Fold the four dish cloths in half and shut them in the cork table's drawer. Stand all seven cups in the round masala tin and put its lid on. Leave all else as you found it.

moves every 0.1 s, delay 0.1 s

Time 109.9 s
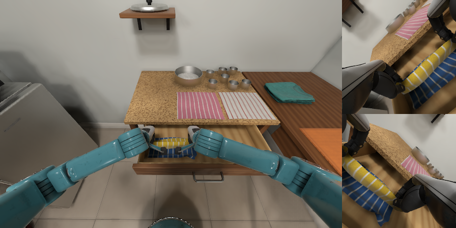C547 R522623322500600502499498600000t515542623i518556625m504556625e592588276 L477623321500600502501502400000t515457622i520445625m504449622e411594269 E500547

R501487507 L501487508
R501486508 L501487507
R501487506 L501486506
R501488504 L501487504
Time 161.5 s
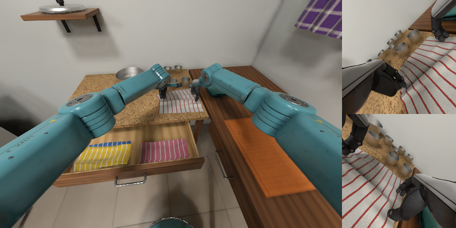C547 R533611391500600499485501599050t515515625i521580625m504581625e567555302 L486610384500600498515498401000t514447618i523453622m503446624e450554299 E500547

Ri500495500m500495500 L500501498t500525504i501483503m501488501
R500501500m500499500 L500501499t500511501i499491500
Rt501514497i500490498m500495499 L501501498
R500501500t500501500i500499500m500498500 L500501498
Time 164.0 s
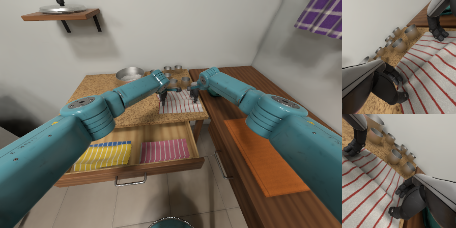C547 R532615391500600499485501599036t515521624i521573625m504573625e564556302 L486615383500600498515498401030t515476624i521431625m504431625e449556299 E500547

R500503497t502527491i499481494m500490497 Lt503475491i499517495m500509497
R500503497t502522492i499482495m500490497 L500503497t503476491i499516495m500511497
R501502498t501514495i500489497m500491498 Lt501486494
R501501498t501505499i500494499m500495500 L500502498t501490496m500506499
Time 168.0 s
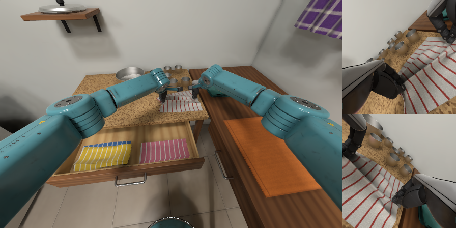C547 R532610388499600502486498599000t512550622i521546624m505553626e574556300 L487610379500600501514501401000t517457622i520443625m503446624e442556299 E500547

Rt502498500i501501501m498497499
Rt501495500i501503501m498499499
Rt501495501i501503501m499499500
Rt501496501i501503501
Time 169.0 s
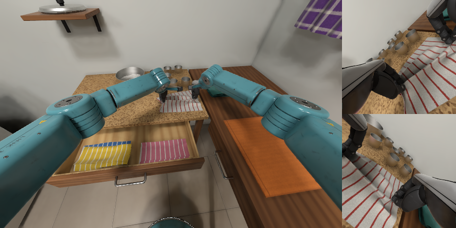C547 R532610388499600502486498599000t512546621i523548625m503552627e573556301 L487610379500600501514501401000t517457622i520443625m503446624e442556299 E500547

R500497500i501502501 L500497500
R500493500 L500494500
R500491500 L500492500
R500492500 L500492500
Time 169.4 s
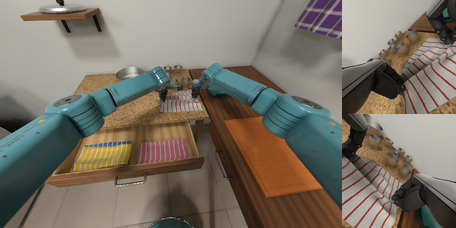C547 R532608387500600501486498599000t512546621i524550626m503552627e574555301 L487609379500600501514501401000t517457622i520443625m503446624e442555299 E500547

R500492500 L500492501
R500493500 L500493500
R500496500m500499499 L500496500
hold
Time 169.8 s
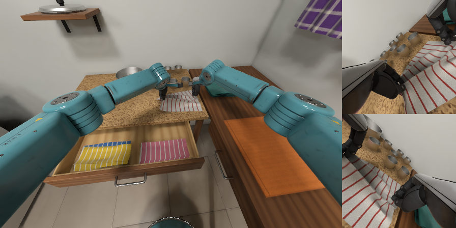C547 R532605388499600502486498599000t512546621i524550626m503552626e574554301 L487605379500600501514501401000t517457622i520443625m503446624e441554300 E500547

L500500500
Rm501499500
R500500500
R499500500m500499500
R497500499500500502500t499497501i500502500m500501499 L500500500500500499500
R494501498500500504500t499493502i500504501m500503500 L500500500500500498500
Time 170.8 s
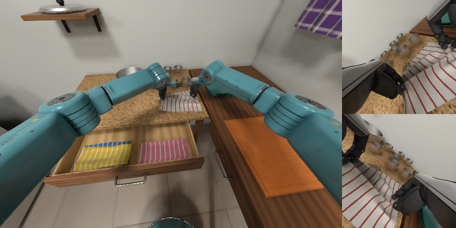C547 R529605386493600501485498599004t512536623i524553627m503558626e575555300 L487605380503600502514502401000t517457622i520443625m503446624e439554300 E500547

R494501498500500504500t502494501i499511500m501506500 L500500500500500497500
R493500498500500504500t502498501i499505500m500502500 L499500500500500497500
R493501497499500505500t501493500i499508499m500507499 L499500500500500497500
R493501497499500505500t501498500i499501499m500501499 L500500500501500497500
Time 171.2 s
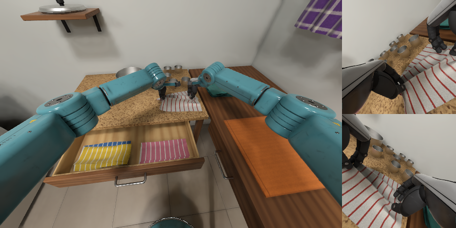C547 R526606385486599500486498599016t514531624i522562626m504563626e576555300 L487605379508600502514501401000t517457622i520443625m503446624e437555299 E500547

R494502498500500504500t501494500i499506499m500506499 L500500500501500497500
R494503498500500504500t501495500i500505500m500505500
R495505498i500505500 L499500500500500499500
R496507499
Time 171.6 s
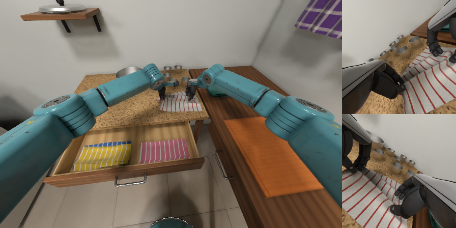C547 R523607384480598499486498599028t514525624i522568626m504569625e576557300 L487605380511599503514501401000t517457622i520443625m503446624e435556299 E500547

R497508499
R498509499
R499509500
R498509500
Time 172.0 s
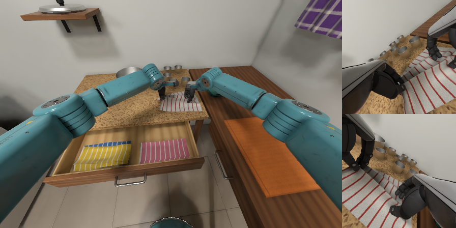C547 R522610384480598499486498599031t514524624i522570626m504570625e575558300 L487605379511599503514501401000t517457622i520443625m503446624e435556299 E500547

R498509500
R498508499
R499505499
hold
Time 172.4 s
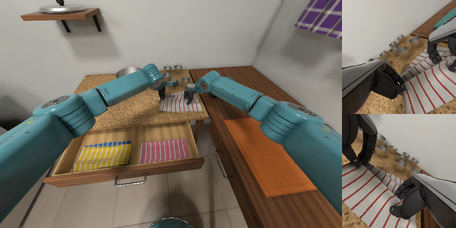C547 R521614384480598499486498599031t514524624i522570626m504570625e574560299 L487605379511599503514501401000t517457622i520443625m503446624e435556299 E500547

hold
Ri500499500m501499500
R500501500t501502500i499497499
Rt501508499i499494499m500497499
R500502500t502516496i499489497m500495498
Rt502524492i500485495m500492497
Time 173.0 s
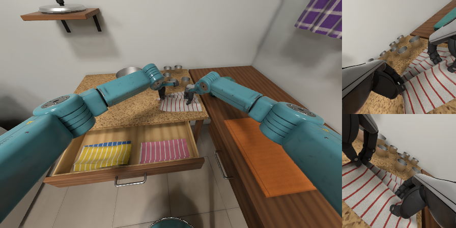C547 R521614384480598499486498599024t515528623i521566625m504568625e574560299 L487605379511599503514501401000t517457622i520443625m503446624e435556299 E500547

R500501500t503525491i500484494m500491497
Rt502518493i500488496m500492498
Rt501513495
Ri499489497m500496500
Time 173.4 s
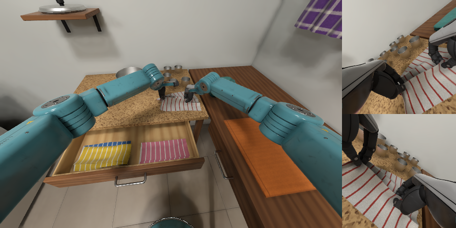C547 R521615384480598499486498599000t517544619i521557622m504559622e574561299 L487605379511599503514501401000t517457622i520443625m503446624e435556299 E500547

Rt501512496m500496500
Rt501511496
Rt501511496m500496499
Ri499488496
hold
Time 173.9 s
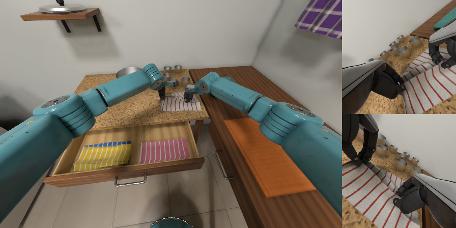C547 R521615384480598499486498599000t517544621i521557624m504557623e574561299 L487605379511599503514501401000t517457622i520443625m503446624e435556299 E500547

Rt501514494i499486495m501495499
Rt502519491i499483493m501494498
Rt502521490i499482492
Rt503522489i500481492m500493497
Rt503523489
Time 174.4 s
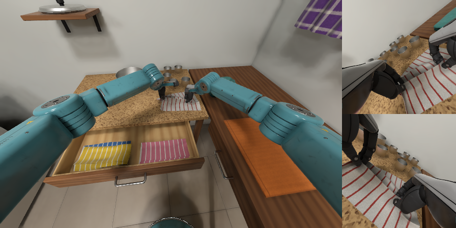C547 R521614384480598499486498599000t515543621i518556624m504555623e574561299 L487605379511599503514501401000t517457622i520443625m503446624e435556299 E500547

hold
Ri503480491m501493497
Rt505524488m501492497
hold
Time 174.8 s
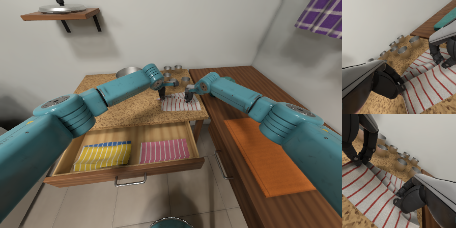C547 R521614384480598499486498599000t517544621i521556625m504553623e574561299 L487605379511599503514501401000t517457622i520443625m503446624e435556299 E500547

Rt502524488i496480491
Rm500494497
hold
Ri497479490
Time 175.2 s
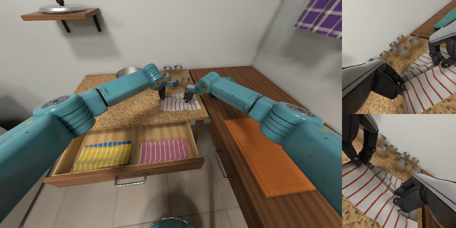C547 R521614384480598499486498599000t516545621i522555625m504552623e574561299 L487605379511599503514501401000t517457622i520443625m503446624e435556299 E500547

Rt503524487m501494497
hold
R500496501i499478490
R500492501m501493497
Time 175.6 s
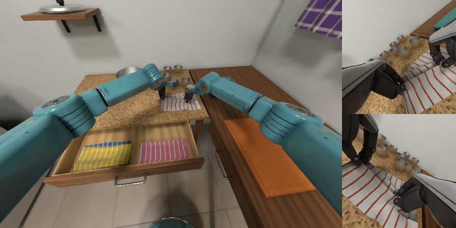C547 R521614384480598499486498599000t515545621i520556625m504552623e574561299 L487605379511599503514501401000t517457622i520443625m503446624e435556299 E500547

R500490500
R500490500 L500499500
R500490500t503525487
R500490500 L500498500
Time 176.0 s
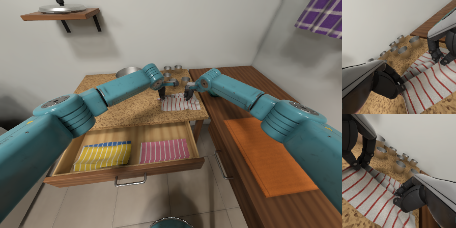C547 R521610384480598499486498599000t516544622i522555625m504552623e574559299 L487605379511599503514501401000t517457622i520443625m503446624e435556299 E500547

R501489500500500499500 L500498500
R501488500 L500496499
R500488500m500492496 L500493498
R500487499 L500491498
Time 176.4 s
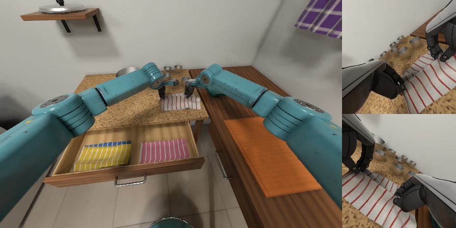C547 R521605384481598499486498599000t516544622i522555625m504552623e575556300 L487603379511599503514501401000t517457622i520443625m503446624e434555299 E500547

R500485498500500499500 L500489498500500499500
R500485498i497478489 L501487498
R500485498 L500487497
R501485498e504489501 L500487497e496491501
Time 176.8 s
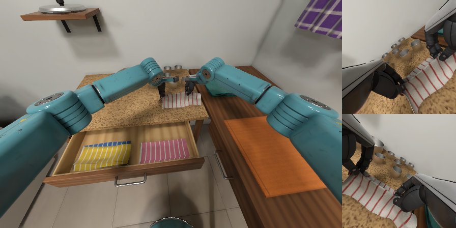C547 R521600383482598499486498599000t516544622i522555625m503551623e577554300 L487599378512599503514501401000t517457622i520443625m503446623e433554299 E500547

R500485497500500499500 L500487497
R500485496 L500487496
R500487495 L500488495
R500487494 L500488494
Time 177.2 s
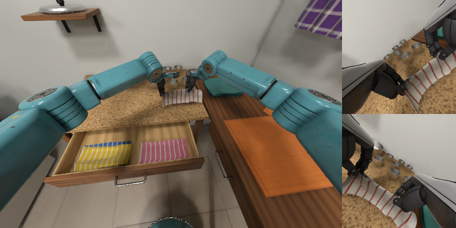C547 R521593382483599499486498599000t516544622i522555625m503551623e578551301 L487593377512599503514501401000t517457622i520443625m503446623e432551300 E500547

R500488493 L500488493
R501488492 L500488492500500499500
R501488492 L500488492
R500488492 L500488492
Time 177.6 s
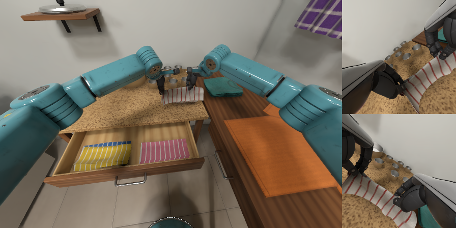C547 R522588378483599500486498599000t516544622i522555625m503551623e582548300 L487588373513599503514501401000t517457622i520443625m503446623e429549300 E500547

R500488492 L500489492
R500488492500500499500 L500489492
R500488492 L500488492
R500488492 L501488492
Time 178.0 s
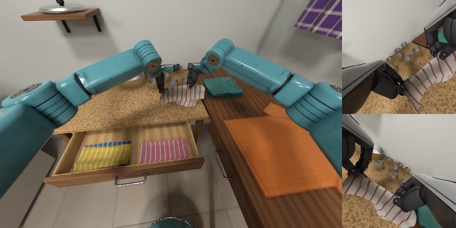C547 R522583375484599500486498599000t516544622i522555625m503551623e584547299 L487583370513599503514501401000t517457622i520443625m503446623e427547300 E500547

R501489492 L501488492
R501490492 L500489492
R500493495 L500493495
hold
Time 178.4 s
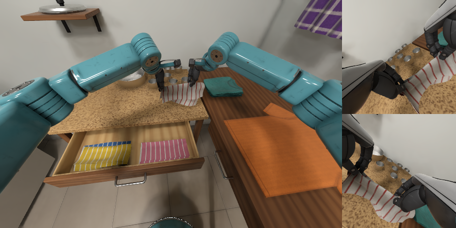C547 R522579372484599500486498599000t516544622i522555625m503551623e586545299 L487579367513599503514501401000t517457622i520443625m503446623e425546299 E500547

hold
hold
hold
hold
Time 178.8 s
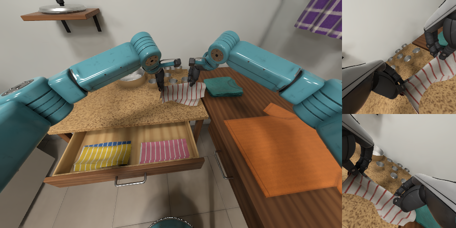C547 R522578372484599500486498599000t516544622i522555625m503551623e587545299 L488578367513599503514501401000t517457622i520443625m503446623e425545299 E500547

hold
hold
hold
hold
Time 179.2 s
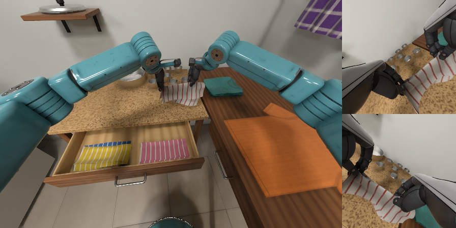C547 R522578372484599500486498599000t516544622i522555625m503551623e586545299 L488578367513599503514501401000t517457622i520443625m503446623e425545299 E500547

hold
hold
R499500498 L499500498
R496501489 L496501489e489499498
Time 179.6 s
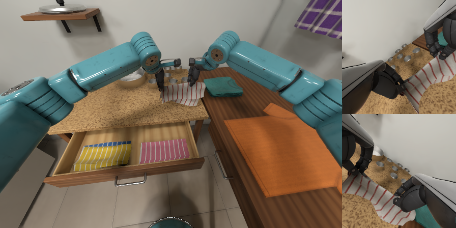C547 R522578372484599500486498599000t516544622i522555625m503551623e586545299 L488578367513599503514501401000t517457622i520443625m503446623e425545299 E500547

R493502479 L493502479e481501496
R492503474 L491502475500500499500e479503495
R491503474e509499496 L491503474
R491503475 L491503474
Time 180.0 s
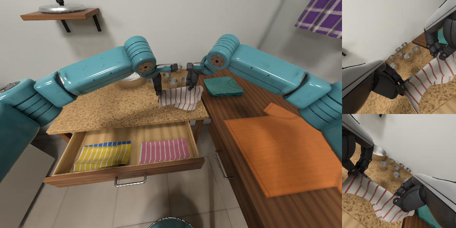C547 R519579363484599500486498599000t516544622i522555625m503551623e590545298 L485579358514599504514502401000t517457622i520443625m503446623e419545298 E500547

R491502474 L491503474
R491504474 L491503474
R491504474 L491503475
R491504475 L491504475
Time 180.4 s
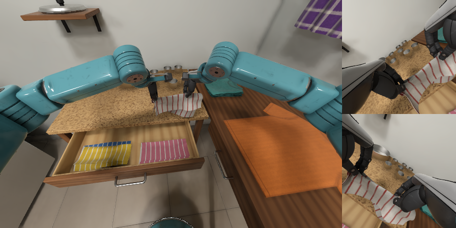C547 R515580350484599500486498599000t516544622i522555625m503551623e593546296 L481580346514599504514502401000t517457622i520443625m503446623e410548294 E500547

R492505476 L492505476
R492507478 L492507478
R492509480 L493509480
R492511481 L493511481
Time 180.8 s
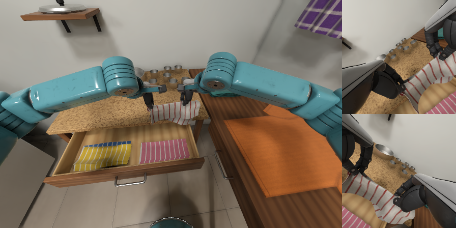C547 R512583342484599500486498599000t516544622i522555625m503551623e593548296 L478583337514599504514502401000t517457622i520443625m503446623e405550292 E500547

R492512481e499504500 L493512481e490503494
R493512482 L493512482
R493512482 L493512482
R493512482 L493513482
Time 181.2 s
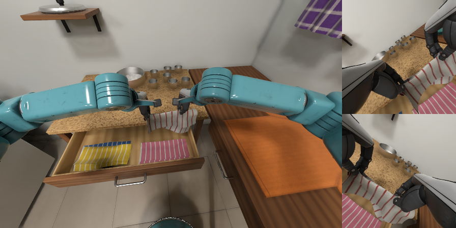C547 R509588334484599500486498599000t516544622i522555625m503551623e593550296 L475588329514599503514501401000t517457622i520443625m503446623e401552289 E500547

R493512482 L493512482
R492512482 L492512482
R492513482 L493512482
R493513483 L493513484
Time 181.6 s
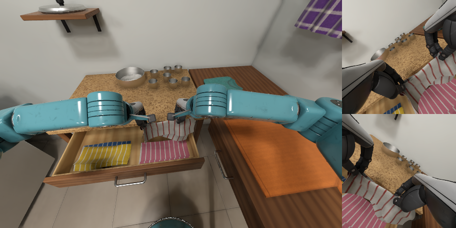C547 R506593326484599500486498599000t516544622i522555625m503551623e591554296 L472593321514599503514501401000t517457622i520443625m503446623e397555285 E500547

R495512485 L494512485
R496511488 L496512488
R496511491 L497511490
R497512493 L498511493
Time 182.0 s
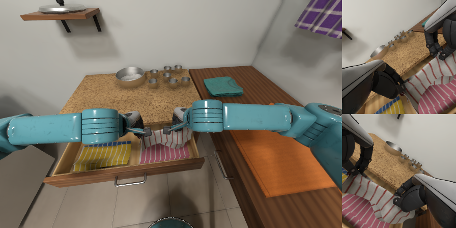C547 R504598320484599500486498599000t516544622i522555625m503551623e589558295 L470598315514599503514501401000t517457622i520443625m503446623e394558282 E500547

R498511494e499503499 L498511494
R499511495 L499511495
R499511495 L499511495
R499511495 L498511495
